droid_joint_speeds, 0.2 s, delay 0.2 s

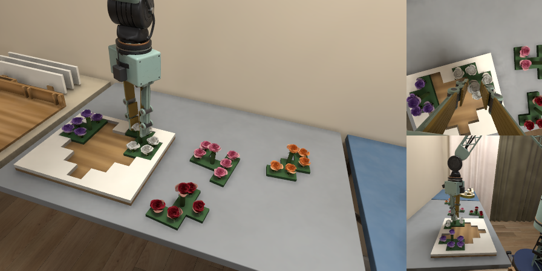R joints 37 53 93 0 34 26, 709 -506 89, 0 0 -100, -89 -45 0, 38. Torso joints 193. Base. Camera -2 -369 589, 72 -36 -59, -40 -91 8

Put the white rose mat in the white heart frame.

[0.00, 0.00, 0.00, 0.00, 0.00, 0.00, 0.68, 0.000, 0.000, 0.000, 0.00]
